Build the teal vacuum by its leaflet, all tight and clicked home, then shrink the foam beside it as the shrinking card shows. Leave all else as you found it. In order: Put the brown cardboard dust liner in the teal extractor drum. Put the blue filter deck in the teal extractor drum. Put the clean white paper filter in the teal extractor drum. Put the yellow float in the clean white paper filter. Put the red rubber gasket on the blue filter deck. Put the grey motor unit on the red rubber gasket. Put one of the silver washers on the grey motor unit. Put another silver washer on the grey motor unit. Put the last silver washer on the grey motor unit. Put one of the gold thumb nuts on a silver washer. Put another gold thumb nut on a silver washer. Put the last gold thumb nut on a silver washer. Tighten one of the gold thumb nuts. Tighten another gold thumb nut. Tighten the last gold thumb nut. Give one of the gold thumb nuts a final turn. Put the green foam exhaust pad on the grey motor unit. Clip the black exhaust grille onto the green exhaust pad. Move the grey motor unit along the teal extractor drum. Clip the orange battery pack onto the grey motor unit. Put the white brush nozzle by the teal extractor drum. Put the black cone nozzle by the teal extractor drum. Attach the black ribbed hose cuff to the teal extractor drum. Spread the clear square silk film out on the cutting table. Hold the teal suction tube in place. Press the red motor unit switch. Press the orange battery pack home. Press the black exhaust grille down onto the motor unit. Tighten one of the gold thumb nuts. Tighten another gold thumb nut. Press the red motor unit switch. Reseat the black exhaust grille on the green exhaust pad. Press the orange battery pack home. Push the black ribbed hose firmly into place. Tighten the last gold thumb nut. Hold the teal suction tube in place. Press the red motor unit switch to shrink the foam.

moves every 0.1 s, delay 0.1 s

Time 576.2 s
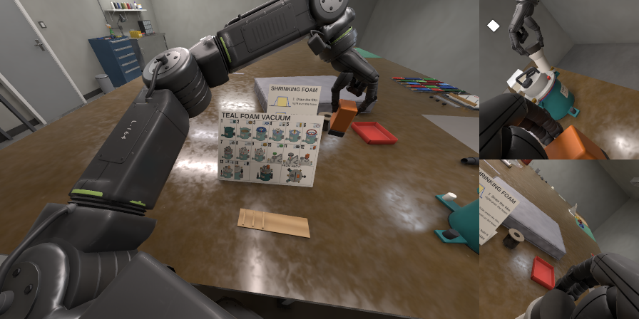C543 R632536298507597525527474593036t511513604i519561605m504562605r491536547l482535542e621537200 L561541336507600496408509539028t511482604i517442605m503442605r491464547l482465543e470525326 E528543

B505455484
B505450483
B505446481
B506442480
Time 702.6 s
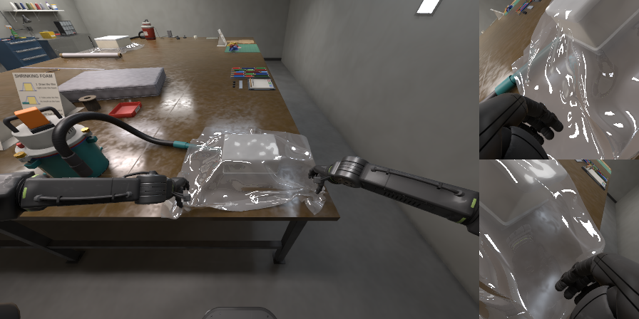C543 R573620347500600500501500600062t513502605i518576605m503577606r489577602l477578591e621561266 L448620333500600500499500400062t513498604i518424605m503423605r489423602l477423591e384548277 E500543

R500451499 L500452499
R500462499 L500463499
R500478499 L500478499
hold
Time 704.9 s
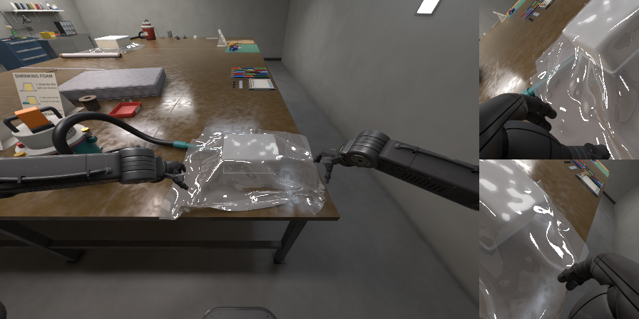C543 R573604347500600500501500600081t513489603i520589605m505589606r492533556l482533550e622557265 L448604333499600500499500400054t553469598i520400598m503403605r489412601l475417589e383543275 E500543

Lt484465476r498481486l494485486
Lt490487491i500497497l497493492
Lt496501503i495513512m499512509r500501500
Lt496515510i492541524m499549518r501531515l501511508
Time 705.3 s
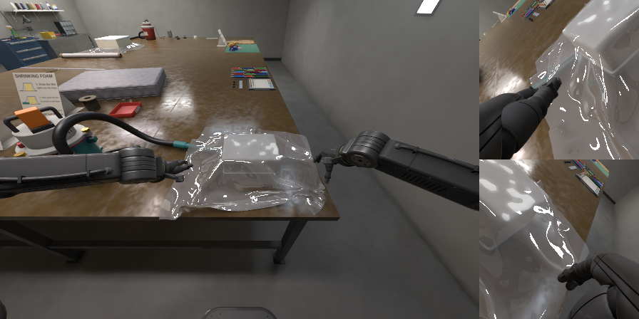C543 R573604347500600500501500600081t513489603i520589605m505589606r492533556l482533550e622557265 L448604333499600500499500400024t550414562i522382583m504373588r486382586l467399574e383543275 E500543

Lt488526511i493565521m500581497r504570504l507544511
Lt478535505i497564509m502574469r505577474l513565490
Lt476534496i500540499m503542458r504551454l512554468
Lt481525494
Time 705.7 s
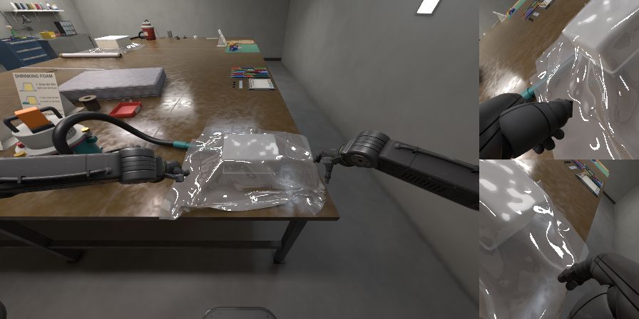C543 R573604347500600500501500600081t513489603i520589605m505589606r492533556l482533550e622557265 L448604333499600500499500400000t537437574i514441608m503452590r490449592l471443586e383543275 E500543

Lt490513497i500506498l504504483
Lt494505499m500500497l501501495
R497499507500504501500t500504501i500496501m500496499 L497496507501501499500t497501499r500500499l500500496
R492497528501513504500t500510502i500490501m500491500 L492487528503505498500t498501499
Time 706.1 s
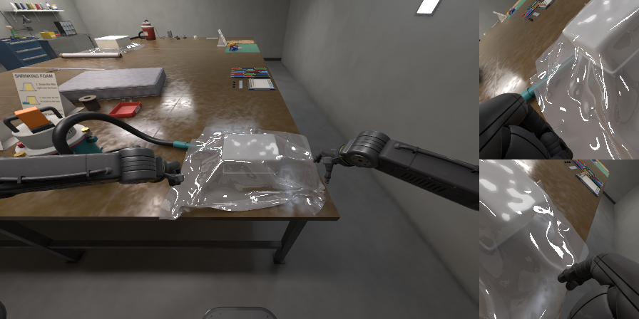C543 R573604347500600500501500600081t513489603i520589605m505589606r492533556l482533550e622557265 L448604333499600500499500400000t520462569i514459605m505464563r491466556l481468553e383543275 E500543

R488495548502523507500t500511501i500490501m500489500e475501543 L487479549506509497500l500499498
R484494561503529509500t500506500i500494499m500495500e465500553 L484474562507511496500
R483494565504531509500t500503500m500496500 L483472566508511496500e508493510
R482494565504532509500t500502500i500501500 L482470567509511495500i500499501e511491513
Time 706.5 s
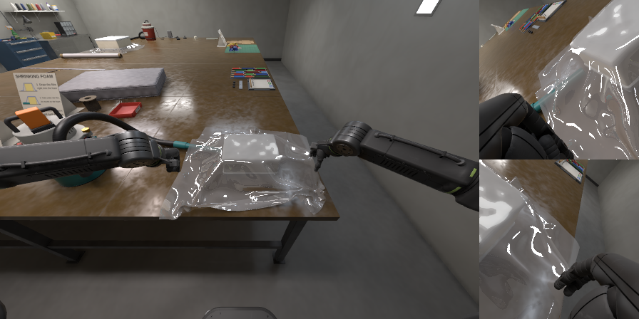C543 R569604361493600502522500598066t513500605i519577606m505579605r492533556l482533550e615557277 L445599347502600504490504401000t518463568i515461604m505463562r491466556l481468550e383542275 E500543

R485493556504528507500t500501500i501500500m500499500 L482467565510512495500
R490495535503519505500t500503500i500498500m500499500 L481464563511514495500
Rt500508500i500495500m500497499r500500498l500500498 L480460561512515494500
Rt500499500i500501500m501500500r500501500l501500500 L479456559513516493500
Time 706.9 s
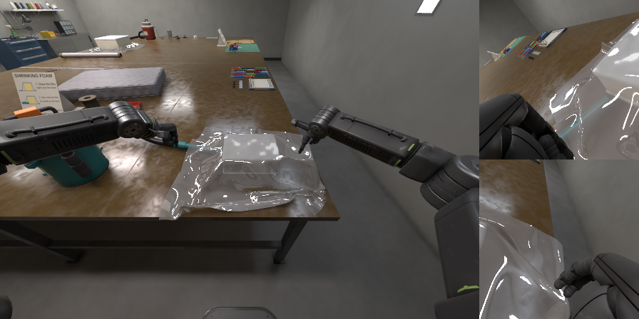C543 R564602380486599508552501585063t513502605i520577605m505578605r492533556l482533550e601557292 L440589370509599512476514404000t518463568i515461604m505463562r491466556l481467550e388539280 E500543

Ri500502500 L479452553514518492500
Rr500500501l500500501 L478449544515520492500
L477446532517522491500
L477444516518524490500
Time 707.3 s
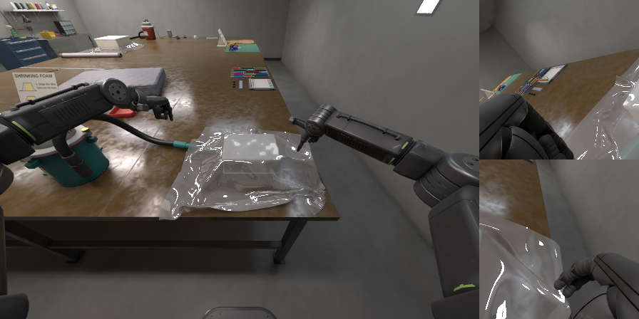C543 R564602381485598509554500584063t513502605i520577605m506577605r492534555l482533550e600557293 L433573389521595522459529414000t518463568i515460604m505463562r491466556l481467550e394543288 E500543

R500499499 L479443497518525490500
L481443477517524490500
L483445460516523491500
L485447449515522491500e479496480
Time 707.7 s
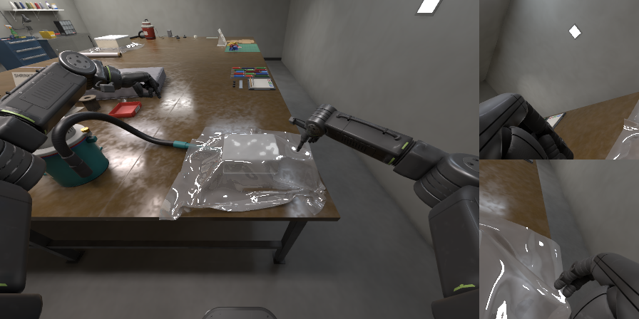C543 R564602381485598509554500584064t513501605i520577605m506577605r492534556l482533550e600557292 L426554391539586532442550436000t518463568i515460604m505463562r491466556l481467550e399545292 E500543

L488455450513519493500
L493471466508513495500
L498486483
L501496494
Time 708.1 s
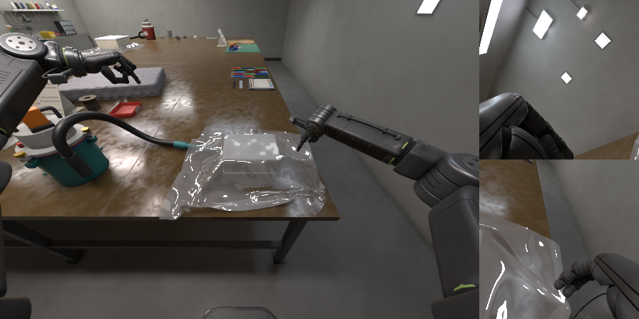C543 R564601381485598510554500584064t513501605i520577605m506577605r492534556l482533550e600557293 L422538377553577535435564458000t518463568i515460604m505463562r491466556l481467550e392544286 E500543

hold
hold
hold
hold
